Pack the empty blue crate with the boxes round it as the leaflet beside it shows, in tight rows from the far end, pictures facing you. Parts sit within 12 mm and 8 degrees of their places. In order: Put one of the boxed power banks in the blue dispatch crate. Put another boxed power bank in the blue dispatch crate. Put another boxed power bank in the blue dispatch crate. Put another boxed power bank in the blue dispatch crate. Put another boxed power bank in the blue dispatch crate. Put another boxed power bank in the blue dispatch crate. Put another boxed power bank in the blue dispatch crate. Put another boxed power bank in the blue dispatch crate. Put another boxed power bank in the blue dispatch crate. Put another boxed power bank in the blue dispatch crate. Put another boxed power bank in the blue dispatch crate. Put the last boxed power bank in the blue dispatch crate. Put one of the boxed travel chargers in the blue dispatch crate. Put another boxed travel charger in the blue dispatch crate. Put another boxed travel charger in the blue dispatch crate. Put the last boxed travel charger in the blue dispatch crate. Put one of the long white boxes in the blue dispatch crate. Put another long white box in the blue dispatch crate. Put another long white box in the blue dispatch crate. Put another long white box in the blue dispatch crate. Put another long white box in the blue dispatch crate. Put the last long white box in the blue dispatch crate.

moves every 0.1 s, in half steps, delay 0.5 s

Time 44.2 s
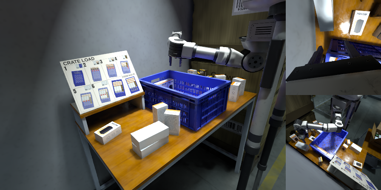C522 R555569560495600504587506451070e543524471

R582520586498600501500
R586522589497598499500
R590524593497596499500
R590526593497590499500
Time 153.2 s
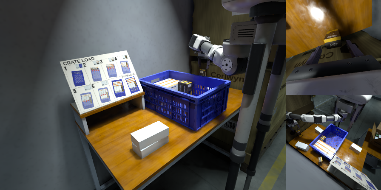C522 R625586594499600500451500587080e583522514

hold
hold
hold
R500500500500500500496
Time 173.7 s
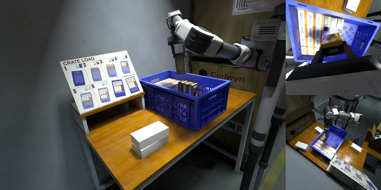C522 R551541496514599500588487454057e551510411

R552520466513562498500e516516461
R545536470514562497500e511528465
R532552479514562497500e509532469
R519564488514562497500e502542477
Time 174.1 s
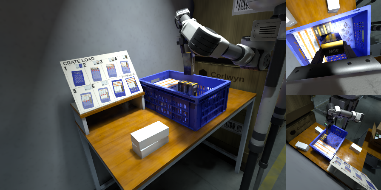C522 R563541489516599501559491420057e554511402

R509572495513560500500e489564488
R504576500513560500500e483576497
R501580502516562501500e495556491
R500582500516562501500e501554488
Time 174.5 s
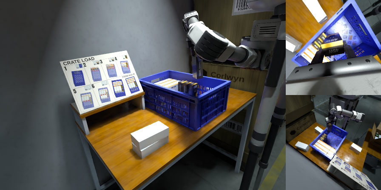C522 R574546481519598503512501401057e558515394

R501586497516560501500e501574488
R500588500515558499500
R498584501513550500500
R500574500510538502500
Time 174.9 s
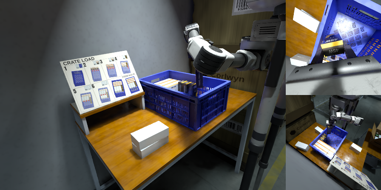C522 R576562481521598504469511406057e556527392

R502548499505522502500
R500520500
R500504500
hold
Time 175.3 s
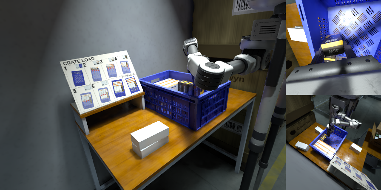C522 R576580481524597505433520429057e556542389

hold
hold
R496508513
R492518524
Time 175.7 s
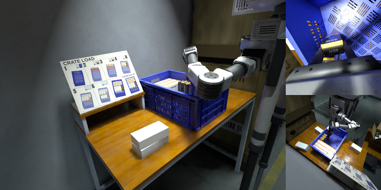C522 R576589480524597505423522440057e557551389

R492522529499500498500
R494518523499500498510
R496510513500500500505
hold
hold
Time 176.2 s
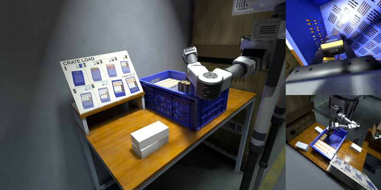C522 R576590482524597505423522439057e557551390

R500500500
hold
hold
R499474498
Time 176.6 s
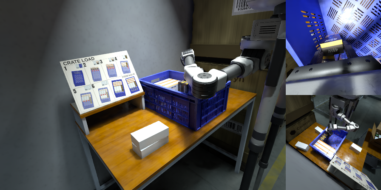C522 R575594486524597505424522439066e554553394

R495448496
R495430496
R498426496500494500500
R510416506495478503500
R529412517488460504534
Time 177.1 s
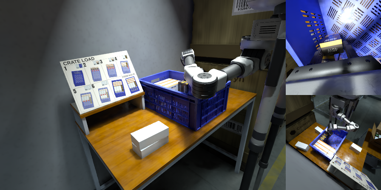C522 R575593486524597505424522439062e554553394

R567436538485442505500e481388555
R599470557484428508500
R618494568483418511500
R620506569485414510500
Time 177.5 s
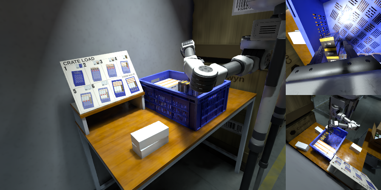C522 R574581485524597505424522438062e553546395

R611530563488414511500
R598554556489418510500e518404646
R583582548494422510500e505468655
R571602542497424511500e487540664
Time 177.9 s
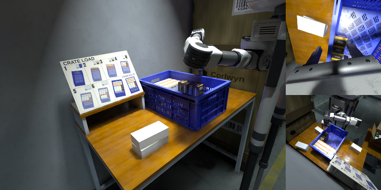C522 R586567492517598504453512413079e549525405

R554604531497440508500e481582642
R537592519498460505500e487578603
R518560509501478502500e496550554
R507528501
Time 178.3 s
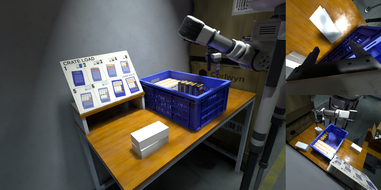C522 R609573505506600501510501401096e551500434

hold
R500502500
hold
hold
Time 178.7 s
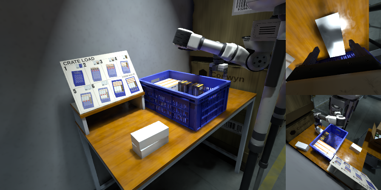C522 R621594512500600500552500415096e549511463

R500522500
R499546498
R500556500
R498550501500500500473
R498532501
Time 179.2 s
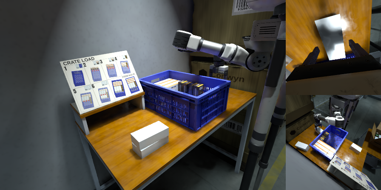C522 R622596513500600501554501416096e548513465

R500514500
hold
hold
R500500500
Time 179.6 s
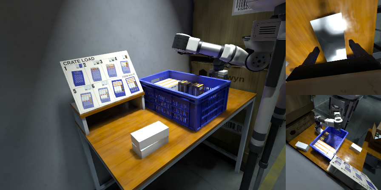C522 R621604512500600500554500416096e548517468

hold
hold
R500500500500500500495
hold
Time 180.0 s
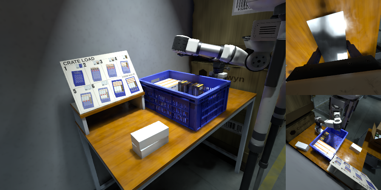C522 R621608512500600500554501416075e548519469

hold
R500472500
R500440500500496500500
R500406500500484500500
R499382498500474500500e499476462
R491368496500466500500e496482453
R477370489500462500500e491492444
R451382475498458501500e484500421
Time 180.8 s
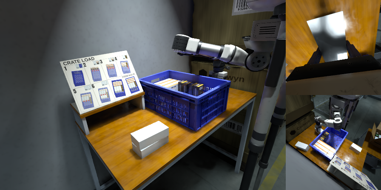C522 R621605513500600501554501416073e548518469

R426400461498454501500e486502393
R400430450498452501500
R385458442500450500500e507508346
R379482438500450500500e521508339
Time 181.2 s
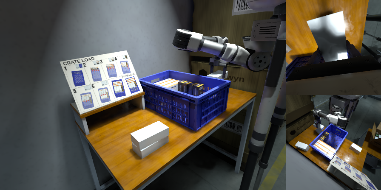C522 R620580512500600501569501428073e548511460

R378496437498448501500
R376506438498448501500
R376514438500448500500
R379532438500448500500
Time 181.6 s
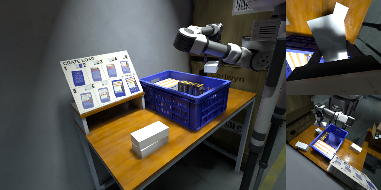C522 R604562504499600500589501454073e545511439

R384550440499448503500
R394570446499450503500
R403586451500452500500
R416602458500454500500
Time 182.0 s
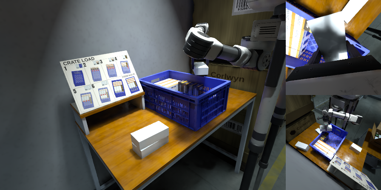C522 R582561492500600500599500484073e550515409

R426612461499456503500
R434618467499458503500
R437618469500462500500
R454606476500472500500
